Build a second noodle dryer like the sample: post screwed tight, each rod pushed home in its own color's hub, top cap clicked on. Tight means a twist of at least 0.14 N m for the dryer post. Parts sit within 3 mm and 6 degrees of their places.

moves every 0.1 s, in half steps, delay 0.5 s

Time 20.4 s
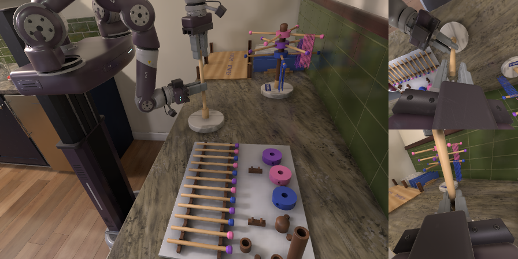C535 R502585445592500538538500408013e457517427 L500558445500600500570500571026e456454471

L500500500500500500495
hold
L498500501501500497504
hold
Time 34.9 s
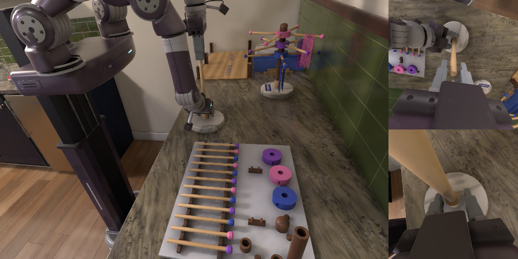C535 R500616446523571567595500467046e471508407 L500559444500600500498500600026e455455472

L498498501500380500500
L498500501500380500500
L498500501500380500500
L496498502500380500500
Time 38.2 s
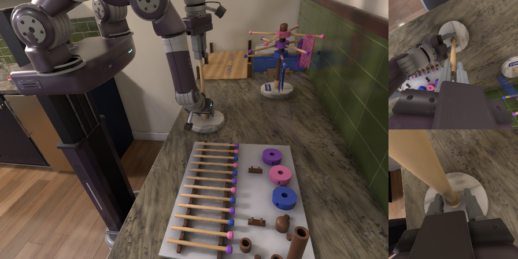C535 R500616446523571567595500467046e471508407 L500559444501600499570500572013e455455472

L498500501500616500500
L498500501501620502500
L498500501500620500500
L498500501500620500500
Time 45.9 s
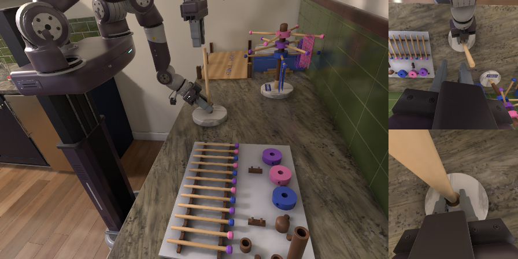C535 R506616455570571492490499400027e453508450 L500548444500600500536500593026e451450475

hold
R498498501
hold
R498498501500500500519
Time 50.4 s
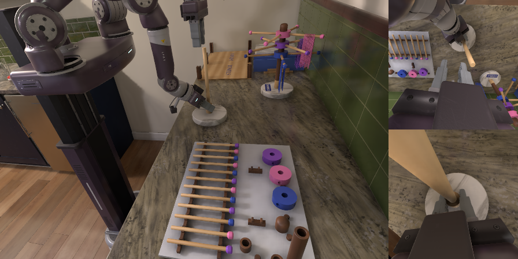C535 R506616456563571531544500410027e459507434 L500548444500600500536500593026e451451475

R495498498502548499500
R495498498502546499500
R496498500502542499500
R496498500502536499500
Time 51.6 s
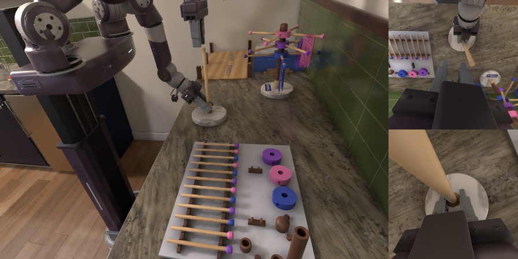C535 R506616454569571484477500403027e452508453 L500548444500600500536500593026e451451475

hold
hold
hold
hold
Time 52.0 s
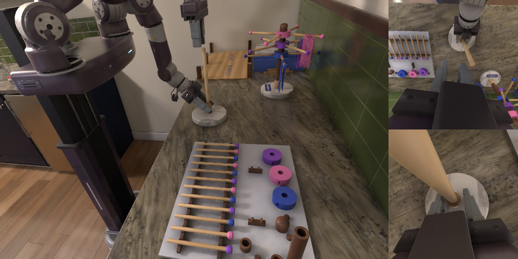C535 R506616455569571483476500403046e452509453 L500548444500600500536500593026e451450475

hold
R497498499
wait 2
R490496498501490502500 L492498508498490501500
R483492496500476504500 L486498519494476502500
R471486497500456504500 L476498534490454507500
R460482498500440504500 L468498548485434511500
R454480494501432502500 L464498557484422513500
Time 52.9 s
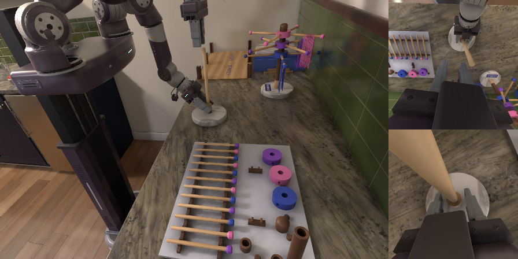C535 R506616455569571483476500403046e452508453 L500548445500600500536500593026e451451475

R455480487502434499500 L462500560486418517500
R468482466504454494500 L465506556487418521500
R487484440505476491495 L466514554486418523540
R509486409503504492500 L469522550486422523500
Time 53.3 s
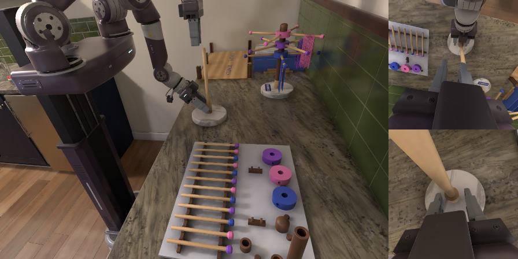C535 R500613455568573503505499400046e451503447 L496548452497600492505508600026e448448481

R523488386502524495500 L471528549488424523500
R532490376502534495500 L470530548489424524500
R532490371500538496500 L470530548488424527500e519508535
R532490371499540494500 L470532546487424530500e525512539
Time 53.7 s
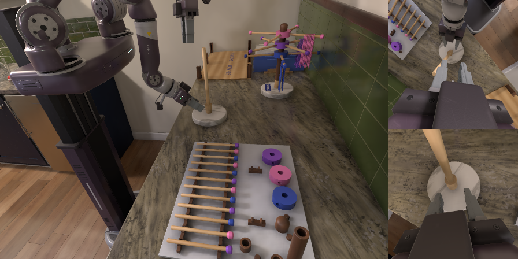C535 R494609448566570527539500408045e455500432 L488549464492597476445516582030e445445490

R532490371499540494500 L472534547487424532500e525518544
R530490372499538494500 L474532546487426532500e522524547
R532488371498536494500 L474530546486426534500e522524551
R530490372498536494500 L474530546485426535500e522526560
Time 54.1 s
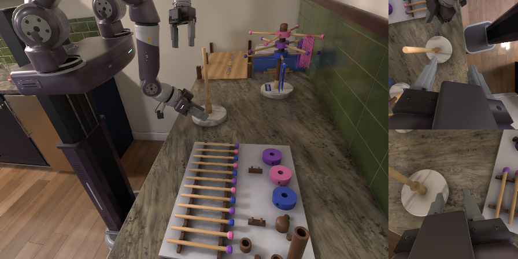C535 R500607423572568514519501402041e460499415 L483556475493592462408508537066e447446498

R529490370498534494500 L474532546483424536500e520532567
R528488373498532496500 L477532547481424537500e514536574
R530488372498530496500 L477532547480426539500e511542582
R528488373496528495500 L477532547478426540500
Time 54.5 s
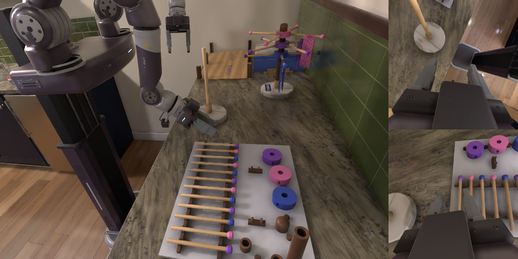C535 R507606396576565495493501400041e461499399 L478563485497585448403486482066e452451508

R528488373496528495500 L477532549475426539500
R528488373498526494500 L479530548473428538500
R528488373498524494500 L482526545474436535500
R527488375497522497500 L486520532481454526500
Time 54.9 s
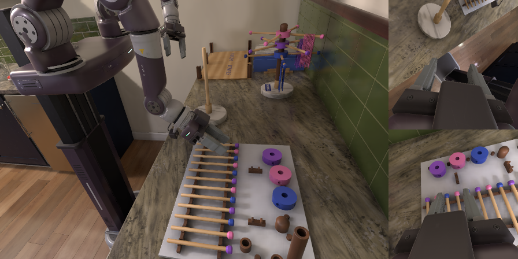C535 R513604369575562478471501404041e460500385 L473570495507577436435456439066e455458524

R527488375497522497500 L491514519487470516500
R526488378498520496500 L495506509495486509500
R523490386498516496500 L497500503499496503500
R517492412497512497500
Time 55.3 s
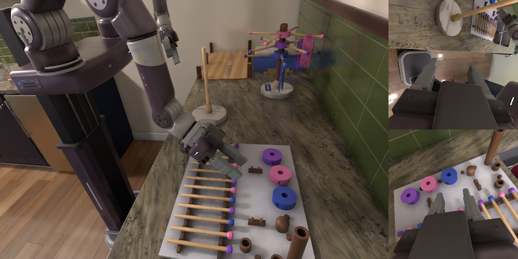C535 R520602343572559464455501411041e459502374 L469577506523567430487430429066e451469543

R510492443497510497500
R504494474
hold
hold
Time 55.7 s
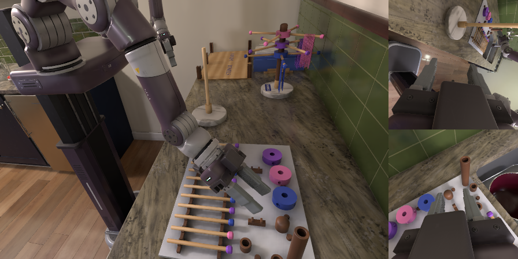C535 R526600318568557454443501418041e458507364 L467579508528565429503426433066e449472547

hold
R505506496
R511516491
R520526485
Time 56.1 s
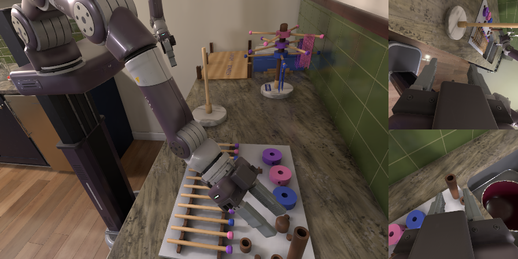C535 R527600310566556450440500420041e458510362 L467579508528565429502426433066e449472547

R525534483
R525530483
R522524484
R518516486
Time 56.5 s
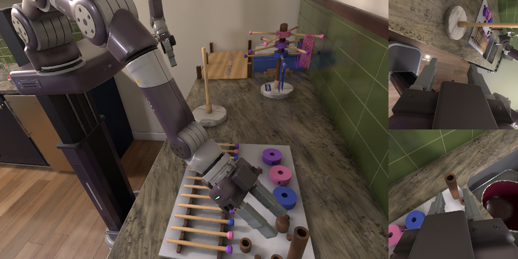C535 R529601309566556450440500420041e459512362 L467579509528565429502426433066e449472547

R514512487
R509506492
R505504496
R501500497
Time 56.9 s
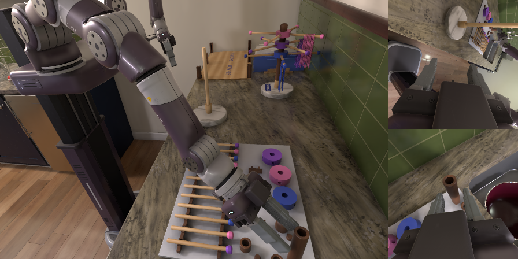C535 R534608305566556450440500420041e460523361 L467579508528565429502426433066e449472547

hold
R498498501
R498498501500498500477
R498498501
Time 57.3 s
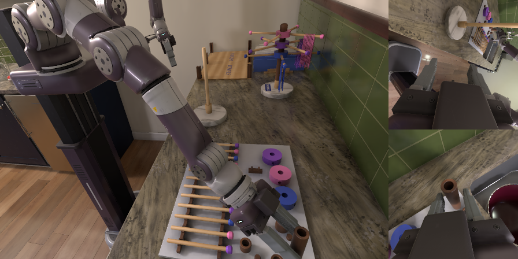C535 R537611303566556450440500420041e461528361 L467579508528565429502426433066e449472547

hold
hold
hold
hold
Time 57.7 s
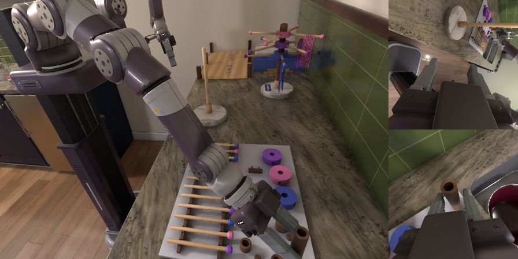C535 R537611303567556450440500420027e461528360 L467579508528565429502426433066e449472547

R498498501500500500490
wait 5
R498484501
R498468505
R494450518
R489440535500496500500
R484436559500492500500
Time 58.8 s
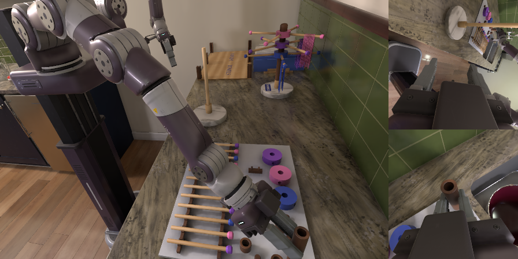C535 R537611303567556451440500420024e461528360 L467579508528565429502426433066e449472547

R479440583502488499500
R476446595502486499500
R476448602500486500500
R475448604500484500500
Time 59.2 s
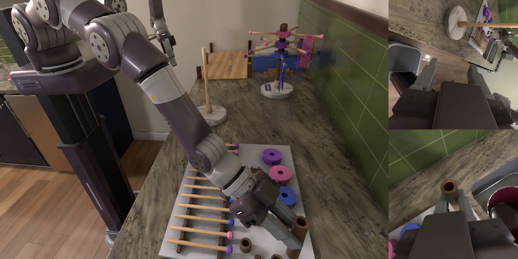C535 R536602307567555451441500419024e461516362 L467579508528565429502426433066e449472547

R474448607501482502500
R474448607501480502500
R474448607500480500500
R474448607502480499500
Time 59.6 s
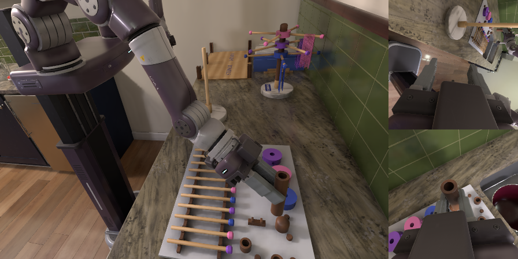C535 R531590326572555457449500414024e459499369 L467579508528565429502426433066e449472547

R476450606502478499500
R476448606500476500500
R474448607500476500500
R472448608502476499500
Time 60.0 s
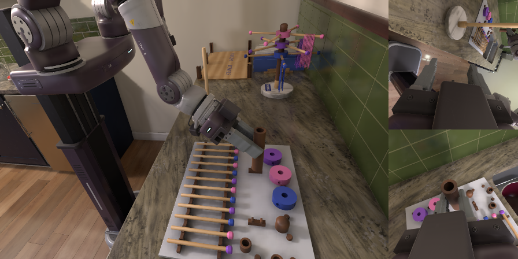C535 R526579349576556467460500408024e455484380 L467579509528565429502426433066e449472547

R472448608502474499500
R472448608500472500500
R473448610500472500500
R471448610502470499500
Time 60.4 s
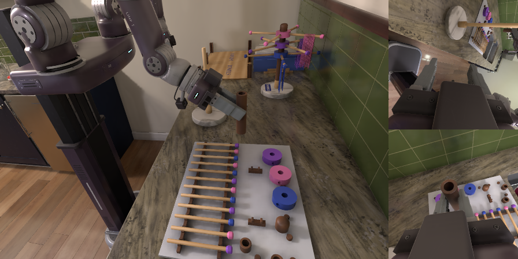C535 R520568371580556479475500403024e449472391 L467579509528565429502426433066e449472547

R473446610502470499500
R471446610501468502500
R471448610501468502500
R470448608502466499500
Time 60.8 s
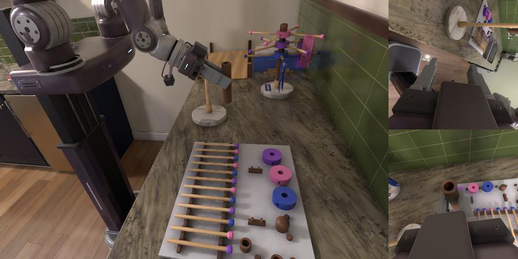C535 R515557394583556494493499400024e440461401 L467579509528565429502426433066e449472547

R470448608502466499500
R471450606502468499500
R474454602501470502500
R483466592501474502500
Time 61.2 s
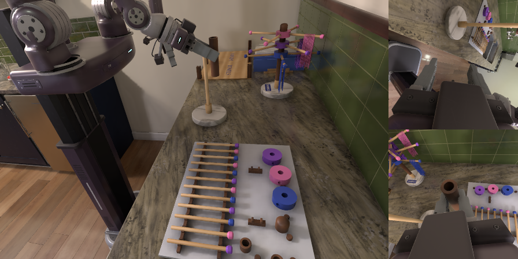C535 R509546417582556511514499401024e428453407 L467579509528565429502426433066e449472547

R492478577502480499500
R501494563502488499500
R508504549
R507506532
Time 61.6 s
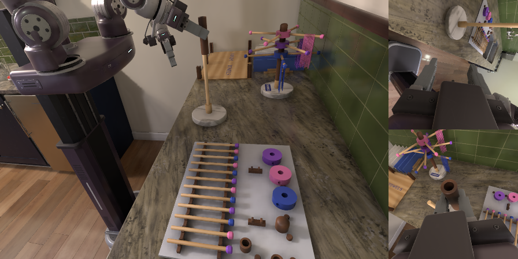C535 R503536439578556529535499406024e419448410 L467579509528565429502426433066e449472547

R505504517
L498498496
R498500501
R497500499500498500500
